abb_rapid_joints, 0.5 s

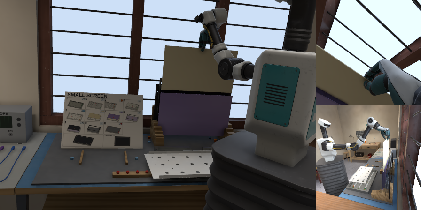R joints 80 21 62 -10 -95 13, 616 -495 1375, 16 -13 -98, 77 -60 21, 0, tips 15 39 124, 23 52 126, 6 52 125, -10 42 56, -22 42 51. Torso joints 449. Base. Camera -247 823 1433, 64 -73 -25, -74 -67 8
MoveAbsJ [79.8,21.0,61.8,-10.4,-94.8,13.2], vmax, fine, tool0;
g_MoveTo 0.0;
Set_thumb [14.8,38.6,123.5];
Set_index [23.1,52.0,125.6];
Set_middle [5.9,52.3,125.0];
Set_ring [-10.5,42.4,56.1];
Set_little [-21.9,41.7,51.2];
Set_torso [448.7];
Set_base [0.0,0.0,0.0];

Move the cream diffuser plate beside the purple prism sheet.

MoveAbsJ [72.0,22.4,67.6,-7.8,-93.6,15.4], vmax, fine, tool0;
Set_thumb [16.1,51.0,118.8];
Set_index [21.9,46.1,123.0];
Set_middle [6.0,47.5,122.4];
Set_ring [-10.2,42.3,56.2];
Set_little [-21.2,40.8,51.8];
Set_base [0.0,-0.1,0.0];
